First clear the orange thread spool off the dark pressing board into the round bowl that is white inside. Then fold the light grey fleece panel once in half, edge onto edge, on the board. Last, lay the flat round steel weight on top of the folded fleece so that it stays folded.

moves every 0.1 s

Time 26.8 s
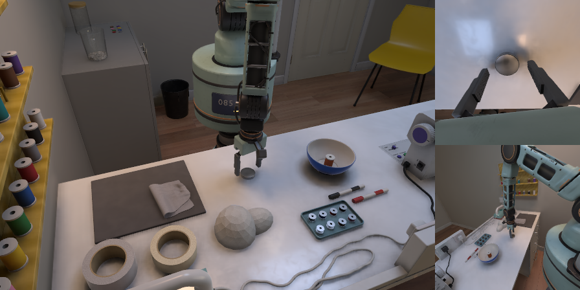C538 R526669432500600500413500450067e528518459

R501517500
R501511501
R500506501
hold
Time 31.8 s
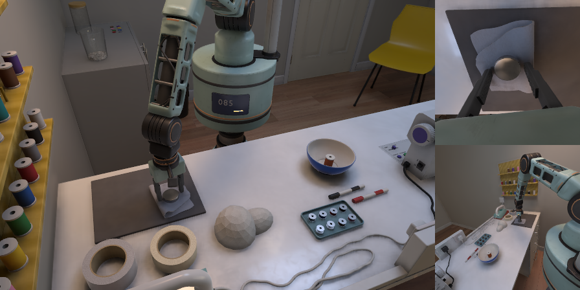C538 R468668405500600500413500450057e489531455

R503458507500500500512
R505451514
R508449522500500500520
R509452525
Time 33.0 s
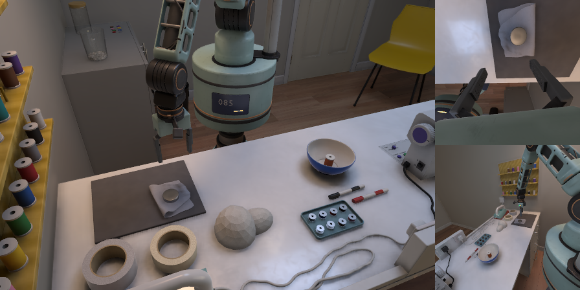C538 R472640417500600500413500450080e495506471

hold
hold
hold
hold
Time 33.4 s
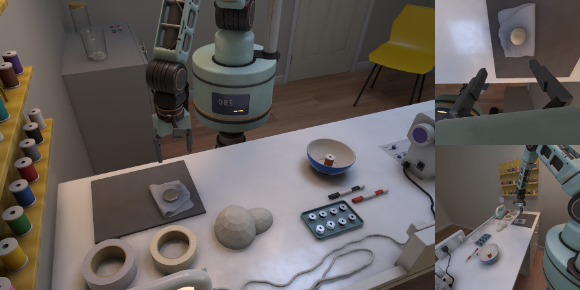C538 R472640417500600500413500450080e495506471

hold
hold
hold
hold
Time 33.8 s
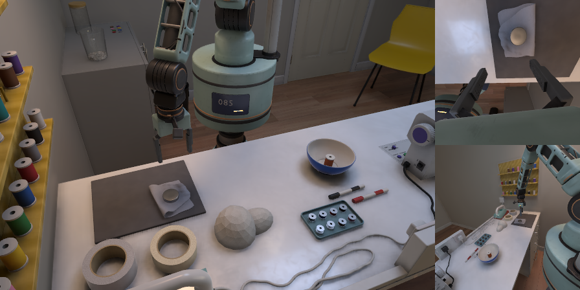C538 R472640417500600500413500450080e495506471

done
